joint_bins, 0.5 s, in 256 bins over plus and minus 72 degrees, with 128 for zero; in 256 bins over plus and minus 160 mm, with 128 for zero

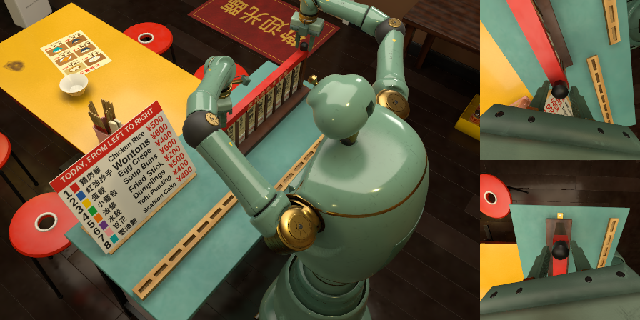R joints 117 68 -103 79 -124 117 -132, 503 -494 1033, 0 -1 -100, -97 -24 1, 40. L joints 126 0 -117 75 150 -88 142, 509 -22 1036, 1 0 -100, -79 61 -1, 40. Torso joints 297. Base. Camera -135 704 2119, 37 -47 -80, -78 -62 1

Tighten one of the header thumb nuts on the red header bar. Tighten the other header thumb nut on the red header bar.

128 128 128 128 128 128 128 2 128 128 128 127 128 128 128 10 128 128 128 128
